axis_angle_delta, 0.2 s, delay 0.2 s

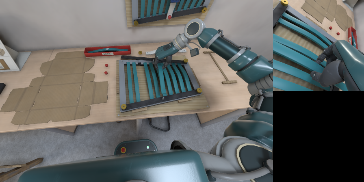R 503 -182 99, -1 0 -100, 9 100 0, 7, tips 16 31 124, 17 62 126, 7 45 63, -10 43 56, -22 42 51. Base. Head -6 60. Camera 119 -11 533, 49 -5 -87, -10 -100 0

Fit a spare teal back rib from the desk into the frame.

position: 0.3 9.5 -1.8; rotation: 0.00 -0.39 0.92 1.1; gripper: 0.0; thumb: 0.3 2.1 -0.7; index: 0.2 -2.1 -0.8; middle: 0.0 0.0 0.0; ring: 0.0 0.0 0.0; little: 0.1 -0.1 0.1
base: 0.0 0.0 0.0
